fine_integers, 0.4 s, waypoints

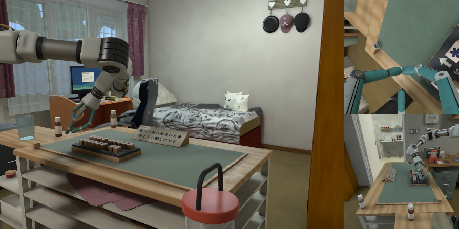R 346 -385 102, 15 59 -79, -68 -52 -52, 26, tips 0 -7 199, 6 3 200, -39 22 199. Base. Camera -1010 -601 398, 97 -18 -17, -19 -98 0
34622,-38518,10231,-22921,9791,1262,2598,0,-680,19940,603,317,19974,-3881,2189,19923,0,0,0

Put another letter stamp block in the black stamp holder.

41572,-27350,9094,-24233,3524,3864,2534,0,-702,19898,498,351,19946,-3894,2184,19916,10,18,2
